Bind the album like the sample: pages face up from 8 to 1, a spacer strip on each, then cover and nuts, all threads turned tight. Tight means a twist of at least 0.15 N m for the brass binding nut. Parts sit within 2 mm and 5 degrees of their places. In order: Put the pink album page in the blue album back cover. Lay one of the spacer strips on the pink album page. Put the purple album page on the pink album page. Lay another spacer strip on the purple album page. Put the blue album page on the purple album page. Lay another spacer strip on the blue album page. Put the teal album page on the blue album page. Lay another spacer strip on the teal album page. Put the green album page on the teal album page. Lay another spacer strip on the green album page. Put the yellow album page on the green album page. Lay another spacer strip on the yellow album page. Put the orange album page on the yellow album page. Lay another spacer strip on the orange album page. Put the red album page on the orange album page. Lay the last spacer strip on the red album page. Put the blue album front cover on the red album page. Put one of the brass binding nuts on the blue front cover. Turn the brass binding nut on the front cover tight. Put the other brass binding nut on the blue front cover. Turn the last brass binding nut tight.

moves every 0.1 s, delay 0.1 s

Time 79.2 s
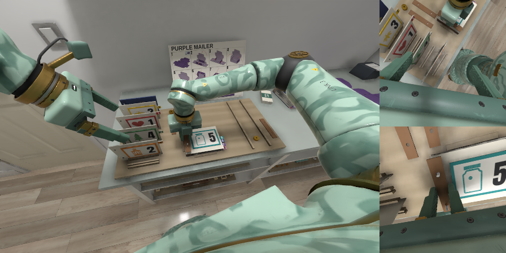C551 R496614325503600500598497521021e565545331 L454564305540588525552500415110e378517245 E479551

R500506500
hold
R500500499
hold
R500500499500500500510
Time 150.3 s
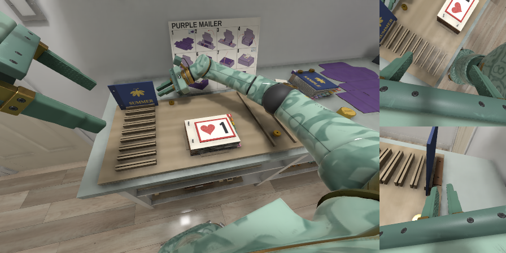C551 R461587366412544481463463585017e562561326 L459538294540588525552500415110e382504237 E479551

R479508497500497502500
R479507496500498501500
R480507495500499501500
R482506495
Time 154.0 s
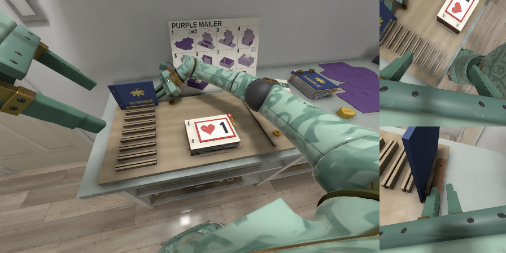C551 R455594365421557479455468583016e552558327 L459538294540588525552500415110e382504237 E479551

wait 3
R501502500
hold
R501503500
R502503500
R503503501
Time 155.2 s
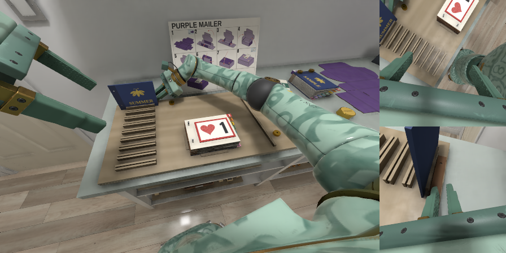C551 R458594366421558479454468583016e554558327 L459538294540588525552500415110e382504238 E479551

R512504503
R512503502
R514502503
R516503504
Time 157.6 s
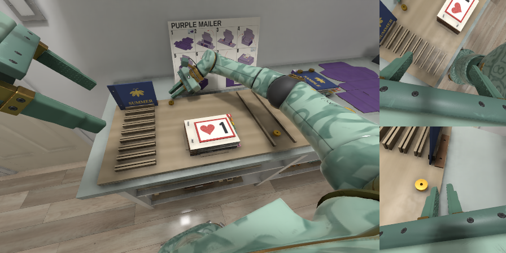C551 R475592370425564481451467581017e565554328 L459538294540588525552500415110e381504237 E479551

R474498492504498491500
R473499492504498492500
R473499493504499493500
R476501493503499495500
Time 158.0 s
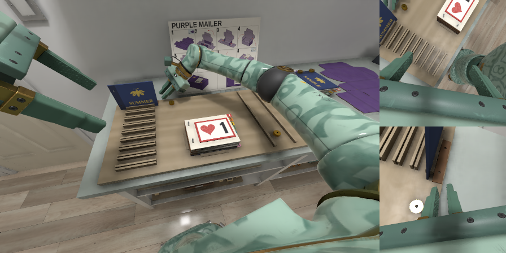C551 R464592367434573483446468578017e555550329 L459538294540588525552500415110e382504237 E479551

R478502494
R481505495
R484505495
R489504496
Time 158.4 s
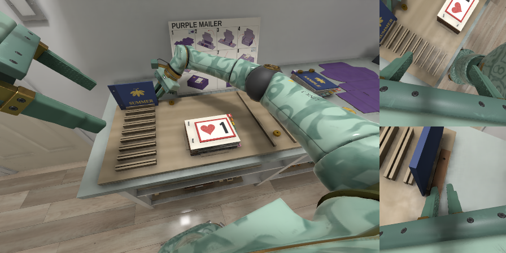C551 R456594365435575484444468577017e548550328 L459538294540588525552500415110e382504237 E479551

R494503498
R497503499
hold
hold
R498500499
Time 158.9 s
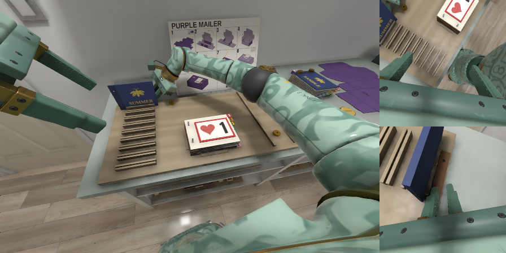C551 R454594365435575484444468577017e546550328 L459538294540588525552500415110e381504237 E479551

R498498499
R497497499
R496497498
R495498498
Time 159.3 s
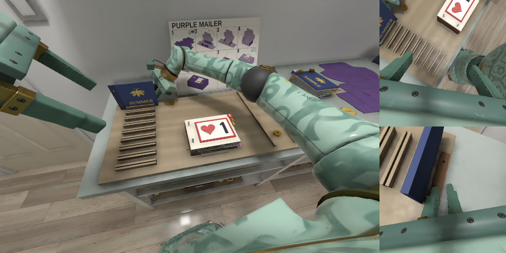C551 R453594364435575484444468577017e546550328 L459538294540588525552500415110e382504237 E479551

R496500498
R498502499
R500503499
R500502499
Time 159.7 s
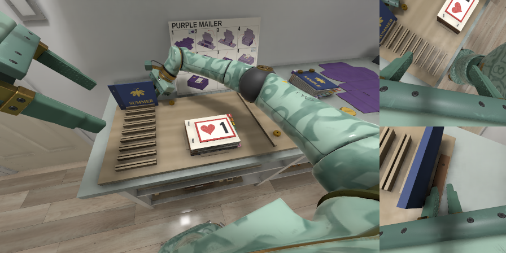C551 R452594364435574484444468577016e545550327 L459538294540588525552500415110e382504237 E479551

R500502499
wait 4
R500503500
hold
hold
hold
R501503500
R503503500
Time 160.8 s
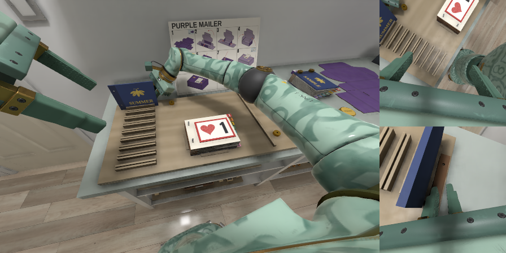C551 R452594364435574484445468577016e545550328 L459538294540588525552500415110e381504237 E479551

R506502501
R509502502
R512503502
R514503502
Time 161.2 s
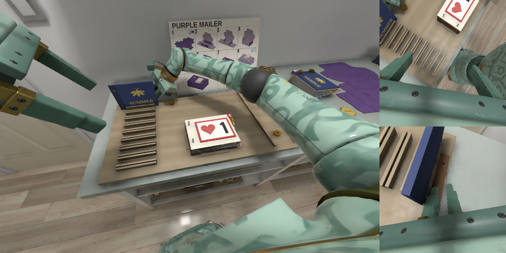C551 R454594365434574484445468577016e547551328 L459538294540588525552500415110e382504237 E479551

R515503503
R515503504
R515503503
R516503503
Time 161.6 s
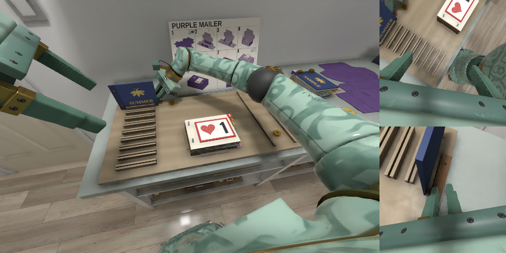C551 R459594366435574484445468577016e552551329 L459538294540588525552500415110e382504237 E479551

R515504503
R515503504
R515503503
R516503504
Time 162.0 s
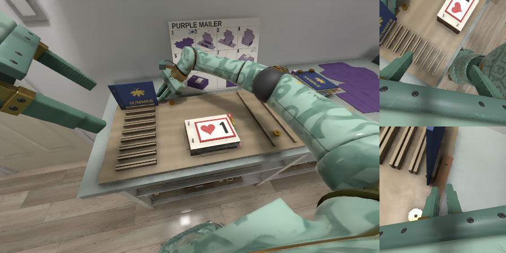C551 R465594367435574484445468577016e556551329 L459538294540588525552500415110e382504237 E479551

R515503503
R515503503
R515502503
R515502503
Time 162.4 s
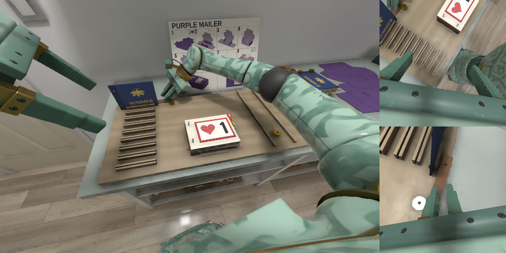C551 R470594368434574484445468577016e561551329 L459538294540588525552500415110e382504237 E479551

R515502503
R514502503
R513503503
R510503502
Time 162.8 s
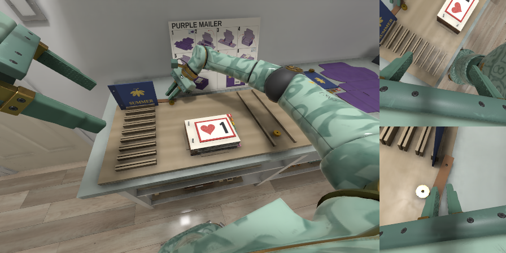C551 R475594369435574484445468577016e564551328 L459538294540588525552500415110e382504237 E479551

R507502501
R505502501
hold
hold
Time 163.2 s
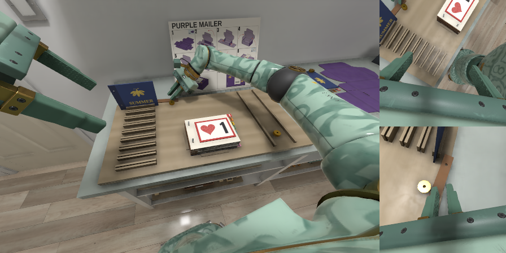C551 R476594369435574483445468577016e565551328 L459538294540588525552500415110e382504237 E479551

hold
R501498500
R501497501
R500493501500502497500
R499489500500506493500
R498487498499512485500
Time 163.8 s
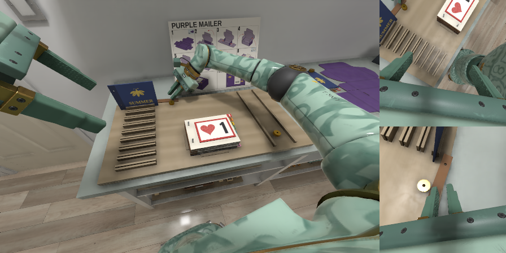C551 R476593369437576485445470578017e565548328 L459538294540588525552500415110e381504237 E479551

R497489497497517478500
R495492496496521474500
R495496495496523471500
R494499494497523470500
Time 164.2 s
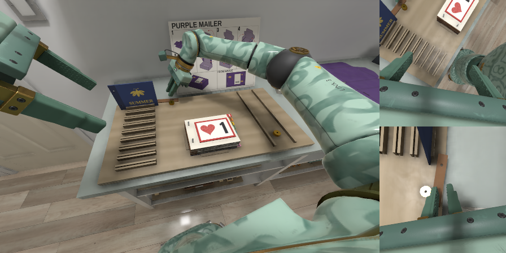C551 R475589369461592496461488591017e554536329 L459538294540588525552500415110e382504237 E479551

R493500494498522472500
R493500495498517478500
R495500496499512485500
R498500498500506492500
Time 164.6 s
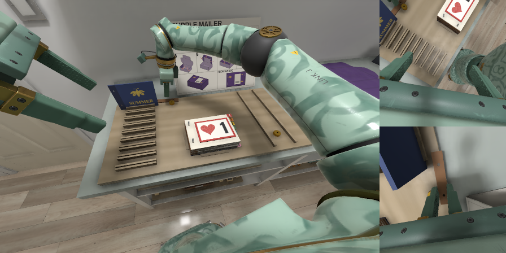C551 R473589367495600499487500599017e534530325 L459538294540588525552500415110e382504237 E479551

hold
hold
hold
R499503499500500500519
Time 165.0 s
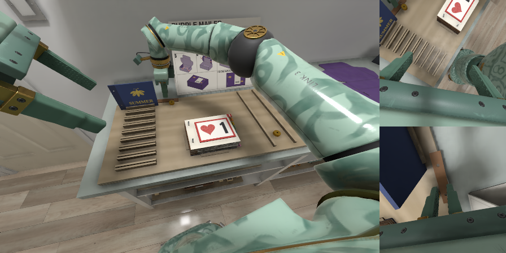C551 R472589367500600500490500599017e532530324 L459538294540588525552500415110e382504237 E479551

R498507499
R497512499500499500500
R497514500
R498514500
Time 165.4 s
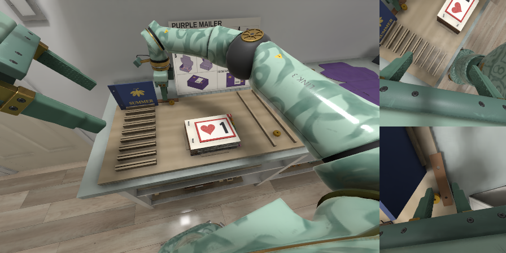C551 R471592367500600500489500599036e530532324 L459538294540588525552500415110e382504237 E479551

R500512500
R500508499
R500505499
R500502499
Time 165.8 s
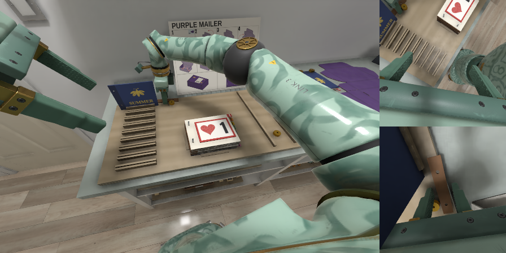C551 R471597367500600500489500599036e530535324 L459538294540588525552500415110e382504237 E479551

hold
hold
R500501500500500500465
hold
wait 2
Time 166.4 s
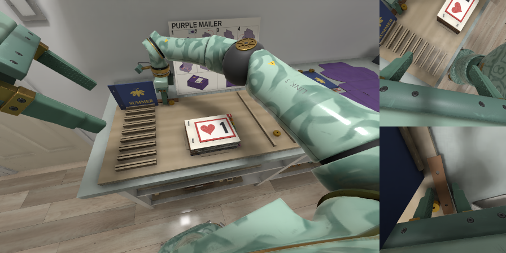C551 R471597367500600500489500599036e529535324 L459538294540588525552500415110e382504237 E479551

hold
hold
hold
R500497500
R501492500
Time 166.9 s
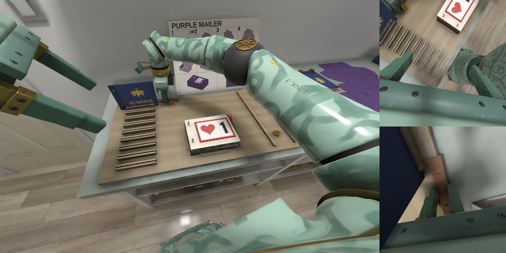C551 R471597367500600500489500599021e530534324 L459538294540588525552500415110e382504237 E479551

R503482500500502500500
R507475499500506500500
R514472494500514499500
R522473488501522498500
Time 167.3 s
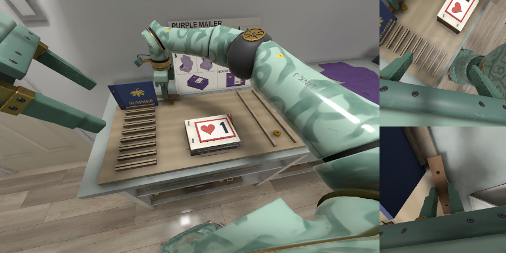C551 R474588366500600501499499600021e534529325 L459538294540588525552500415110e382504237 E479551

R527476475504529497500
R528479463507534495500
R527483451508537494500
R526486444508538495500
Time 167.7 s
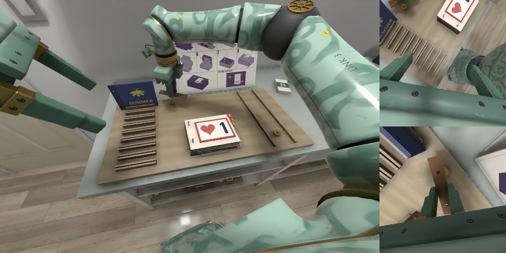C551 R485580353508599509543488589021e550519327 L459538294540588525552500415110e381504237 E479551

R525489441505538499500
R524491440502539503500
R522493441497539506500e528511502
R520495443494537508500e530519503
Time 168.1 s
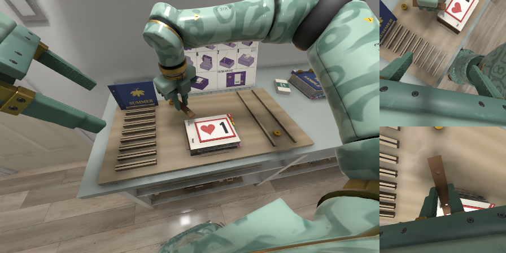C551 R495576329509599510584487553021e563517327 L459538294540588525552500415110e381504237 E479551

R516500452492531509500e528521502
R512504464493524507500
R507506478495515504500
R503506490497506502500
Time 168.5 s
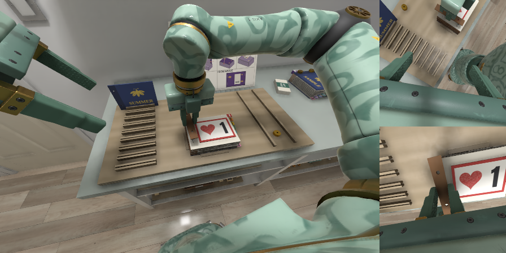C551 R500577314501600501598499521021e571525327 L459538294540588525552500415110e381504237 E479551

R500504497
hold
R500500499
hold
hold
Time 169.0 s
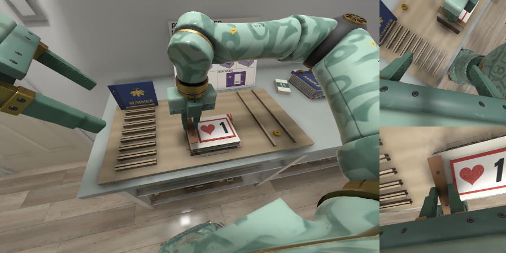C551 R500578313500600500598500520021e572526327 L459538294540588525552500415110e382504237 E479551

R501502500501501500500
R501504500502501499500
R501507500503500499500
R501508500502500499500
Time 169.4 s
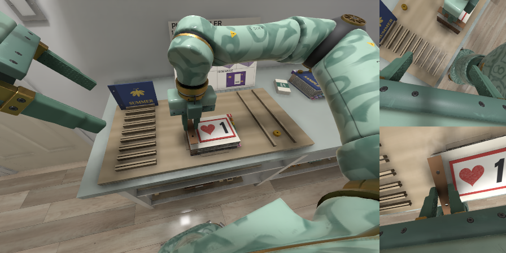C551 R501580313501600502598499519021e572526327 L459538294540588525552500415110e382504237 E479551

R501509499
R501509499
R500508499
R500506500501500500500
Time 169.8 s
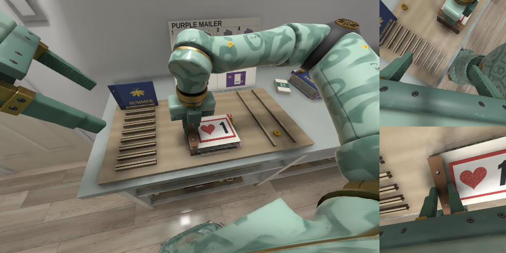C551 R501584313501600502598498519021e571528328 L459538294540588525552500415110e382504237 E479551

R500504500
hold
hold
hold
R500499499500500500510
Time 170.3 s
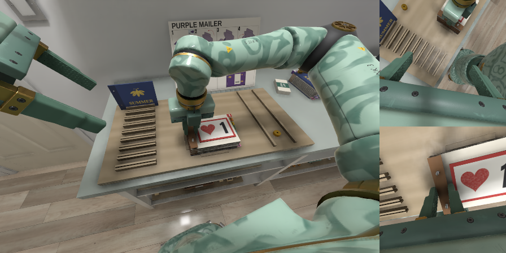C551 R501585313501600503598498519021e571529328 L459538294540588525552500415110e382504237 E479551

R500499499500500500508
hold
hold
R500497500
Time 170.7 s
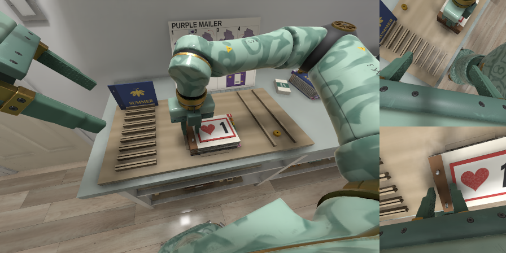C551 R501585313501600503598498519029e571529328 L459538294540588525552500415110e382504237 E479551

R500492501500499501500
R497488506502495504500
R492485514505489508500
R487486523508483512500
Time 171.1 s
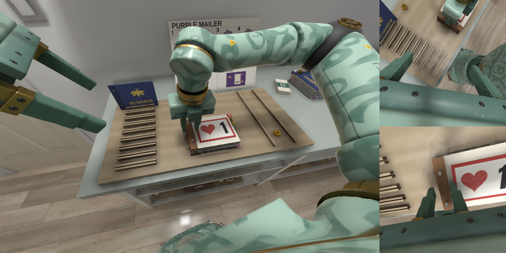C551 R499581316495600506596503527029e573527327 L459538294540588525552500415110e382504237 E479551

R482491530511477517500
R479495534513473520500
R479495535514472521500
R479495535514472522500
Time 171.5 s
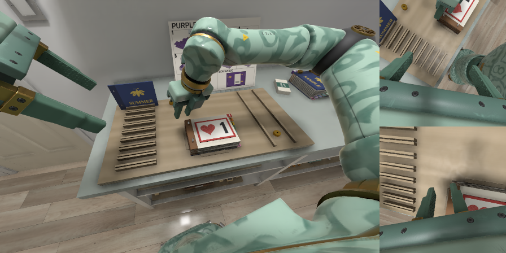C551 R491578329466593514577519561029e582532325 L459538294540588525552500415110e381504237 E479551

R479495534515472522500
R479496534515472523500
R479497533515472523500
R480497533515473522500
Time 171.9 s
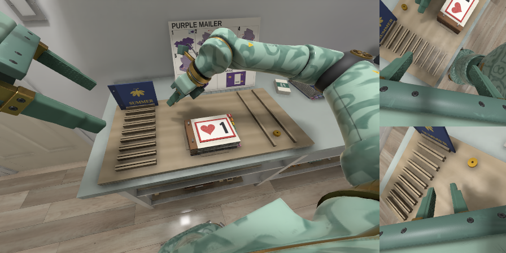C551 R481577342435575509538523590029e588543323 L459538294540588525552500415110e381504237 E479551

R481497533515473522500
R482497531515474522500
R483498529514476521500
R486498524512480517500
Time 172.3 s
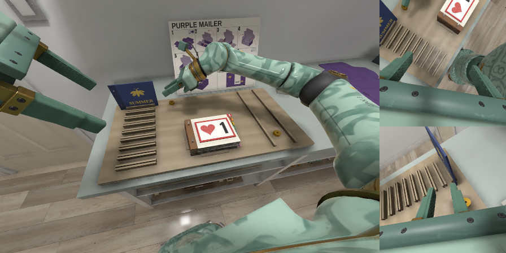C551 R473575355415552492496509599029e583554324 L459538294540588525553500415110e381504237 E479551

R490499516508486512500
R495499508505492507500
hold
R500499500501499501500
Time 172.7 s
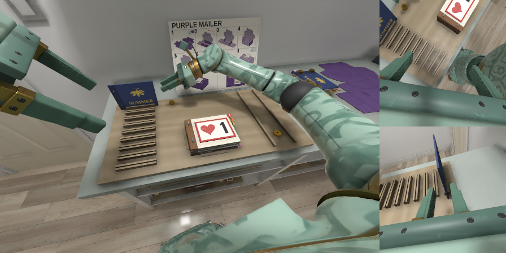C551 R470575359411543483481500598029e577558324 L459538294540588525552500415110e382504237 E479551

hold
hold
hold
R496501499500500500492
R492503498
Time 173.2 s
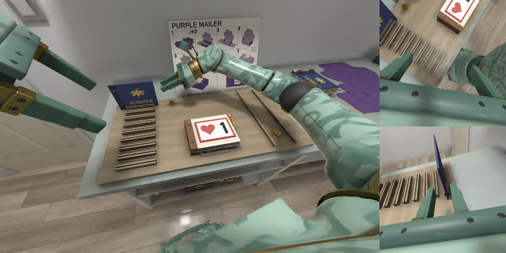C551 R470575359411542482481500598029e576559325 L459538294540588525552500415110e382504237 E479551

R485507497
R481510497
R477511496
R478510495
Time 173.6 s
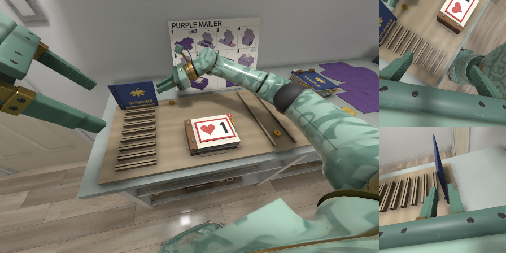C551 R464578358411542482480500598021e570561325 L459538294540588525552500415110e382504237 E479551

R483507496
R489504497
hold
R499500499
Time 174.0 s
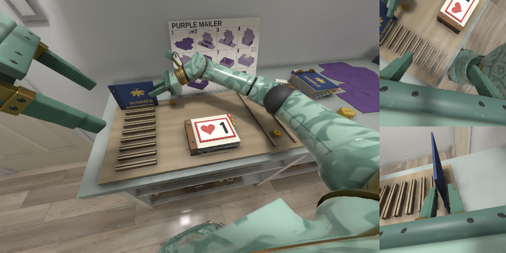C551 R457581357411542482480500598021e566562325 L459538294540588525552500415110e382504237 E479551

hold
hold
R500500500500500500479
hold
hold
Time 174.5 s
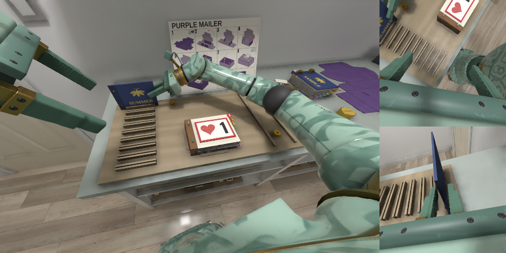C551 R457581357411542482480500598004e566562326 L459538294540588525552500415110e382504237 E479551

hold
R501496500
R504491501
R510480502
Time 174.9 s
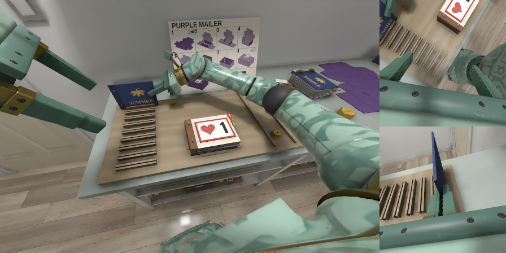C551 R458580357411543481480501598004e566561326 L459538294540588525552500415110e382504237 E479551

R519469504
R530462506
R540460506
R548466507
